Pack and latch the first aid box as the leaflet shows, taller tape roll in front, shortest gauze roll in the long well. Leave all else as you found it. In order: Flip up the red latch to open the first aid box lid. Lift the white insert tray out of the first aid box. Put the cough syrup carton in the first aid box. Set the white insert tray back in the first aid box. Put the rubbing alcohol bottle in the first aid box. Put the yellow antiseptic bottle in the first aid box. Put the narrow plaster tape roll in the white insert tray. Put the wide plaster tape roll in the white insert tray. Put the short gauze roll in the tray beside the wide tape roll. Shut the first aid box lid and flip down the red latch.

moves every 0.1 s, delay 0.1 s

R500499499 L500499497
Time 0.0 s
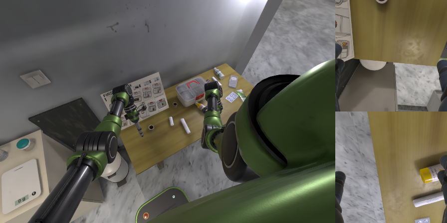C557 R574719381500600500449500586126t500425646i512574647m488574647e550645312 L455701358500600500551500414126t500575645i512426647m488426647e446615292

L494500503505506502500
L486502511512516504500
L476502518519528508500
L469499520523538511500
R499498498 L464491516523544515500
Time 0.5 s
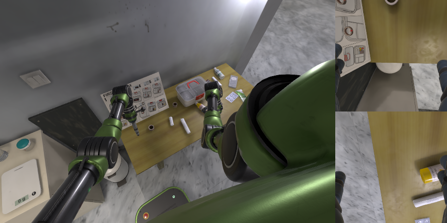C557 R574719381500600500449500586126t500425646i512574647m488574647e550645312 L448702364495598519526519405126t500575645i512426647m488426647e446622286

L462482509521547518500
L460471498517547521500
L459462486513546524500
L457455475507543525500
L457451466502539526500
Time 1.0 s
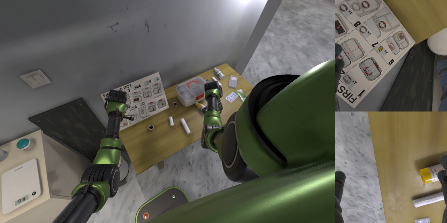C557 R574719381500600500449500586126t500425646i512574647m488574647e550645312 L431690364492588546453538420126t500575645i512426647m488426647e446640266

L456451460497533525500
L456454456494527523500
L454458453491521520500
L452463451488517517500
L451468449486514515500
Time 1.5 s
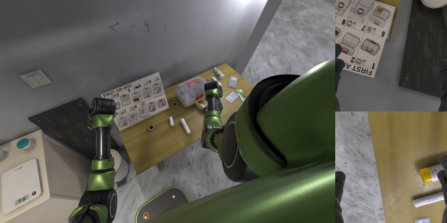C557 R574719381500600500449500586126t500425646i512574647m488574647e550645313 L412671347483588544417511445126t500575645i512426647m488426647e444648251

L450473448485511512500
L449478446484509511500
L448481445483507509500
L448484445482506508500
L448486445481505507500
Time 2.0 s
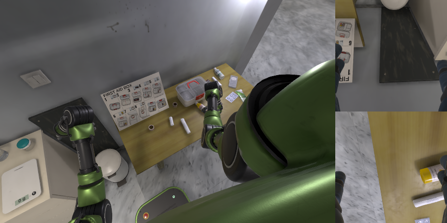C557 R574719381500600500449500586126t500425646i512574647m488574647e550645313 L390661324474593525410486458126t500575645i512426647m488426647e440651243

L449488445481505506500
L449489444481504506500
L450490444480504507500
L450490445480505507500
L457491452481505507500
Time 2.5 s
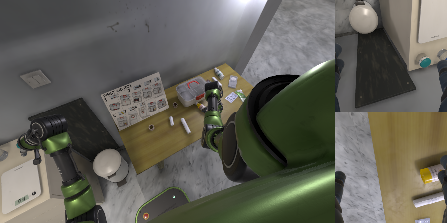C557 R574719381500600500449500586126t500425646i512574647m488574647e550645313 L368657300467594500410468472126t500575645i512426647m488426647e436652238

L465492461485504506500
L478495475490502504500
L489497487
L497499495498500501500
hold
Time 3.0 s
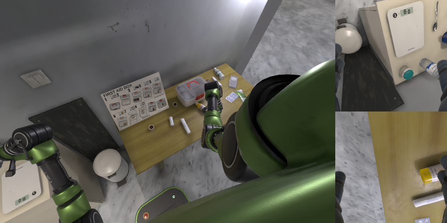C557 R574719381500600500449500586126t500425646i512574647m488574647e550645313 L359654290462592488411460480126t500575645i512426647m488426647e435652235

hold
hold
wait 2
L499499497
hold
hold
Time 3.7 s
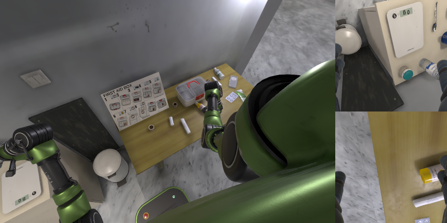C557 R574719381500600500449500586126t500425646i512574647m488574647e550645313 L359654290461591488411460480126t500575645i512426647m488426647e435652235

hold
L500500499
B500498500
B501494500
B502489500
B502483500
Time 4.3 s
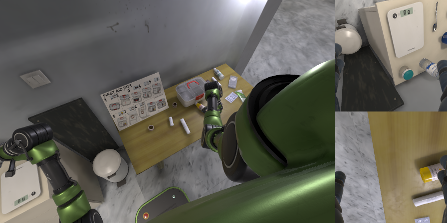C557 R574719381500600500449500586126t500425646i512574647m488574647e551645314 L359655290462592488411460480126t500575645i512426647m488426647e436652236

B503476500
B504470500
B505465500
B505460500
B506455500
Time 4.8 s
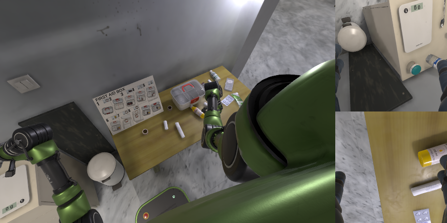C557 R574719381500600500449500586126t500425646i512574647m488574647e550645313 L359655290461591488411460480126t500575645i512426647m488426647e435652236

B506451500
B507447500
B507443501
B508440501
B508437500
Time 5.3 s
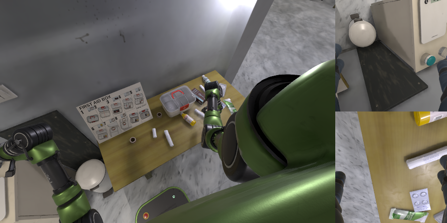C557 R574719381500600500449500586126t500425646i512574647m488574647e550645313 L359654290461591488411460480126t500575645i512426647m488426647e435652236

B509434500
B509432500
B509431500
B509430500
B509430501
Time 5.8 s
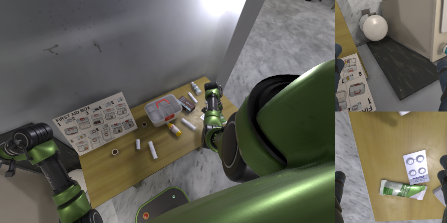C557 R574719381500600500449500586126t500425646i512574647m488574647e550645313 L359654290461591488411460480126t500575645i512426647m488426647e435652235

B509430500
B509431500
B509432500
B509434501
B508436500
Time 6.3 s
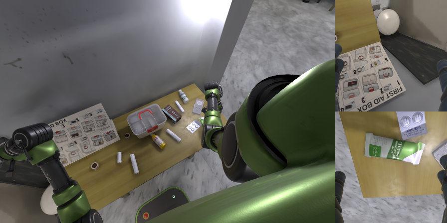C557 R574719381500600500449500586126t500425646i512574647m488574647e550645313 L359654290461591488411459480126t500575645i512426647m488426647e435652235

B508439500
B508442500
B507446500
B506450500
B506454500
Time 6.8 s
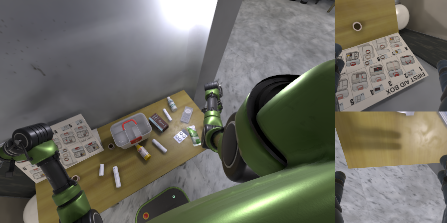C557 R574719381500600500449500586126t500425646i512574647m488574647e549645312 L358654289461591487411459480126t500575645i512426647m488426647e434652234

B506459500
B505464500
B504470500
B503475501
B502481501
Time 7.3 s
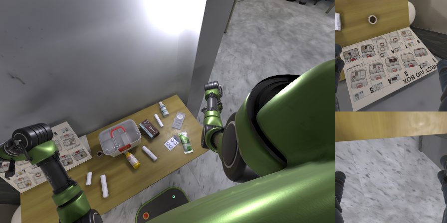C557 R573719381500600500449500586126t500425646i512574647m488574647e549645312 L358654289461591487411459480126t500575645i512426647m488426647e434652234

B501487500
B501493499
hold
hold
hold
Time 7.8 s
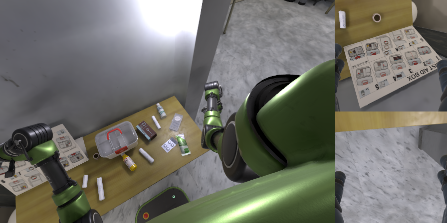C557 R574719381500600500449500586126t500425646i512574647m488574647e550645313 L358654289461591488411460480126t500575645i512426647m488426647e435652235

hold
hold
hold
hold
hold
